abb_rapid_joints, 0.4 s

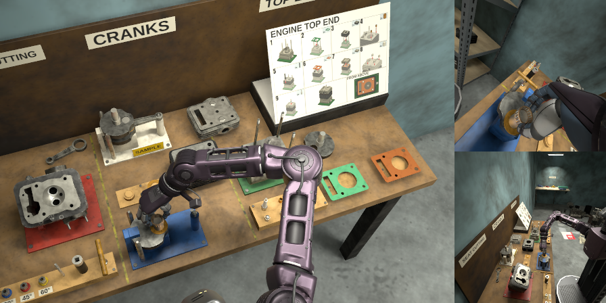R joints 105 51 -111 107 116 -46 -30, 464 -98 133, -3 1 -100, 26 97 0, 27, tips 12 18 105, 20 58 105, 5 57 105, -8 35 49, -18 34 45. Torso joints 582. Base. Camera -32 85 1210, 43 -35 -83, -58 -81 4
MoveAbsJ [105.1,50.7,-111.0,106.8,116.5,-45.8,-30.5], vmax, fine, tool0;
g_MoveTo 27.3;
Set_thumb [12.5,17.5,104.6];
Set_index [20.2,58.1,105.5];
Set_middle [5.3,56.8,105.1];
Set_ring [-8.2,35.0,48.9];
Set_little [-18.0,33.7,44.9];
Set_torso [582.0];
Set_base [0.0,0.0,0.0];

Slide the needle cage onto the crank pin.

MoveAbsJ [102.6,50.7,-111.5,106.7,114.7,-43.8,-31.1], vmax, fine, tool0;
g_MoveTo 12.5;
Set_thumb [13.4,24.8,103.5];
Set_index [19.8,54.0,104.7];
Set_middle [5.2,55.1,104.9];
Set_ring [-8.2,35.0,49.1];
Set_little [-17.6,33.7,45.3];
Set_base [0.2,-0.2,0.0];
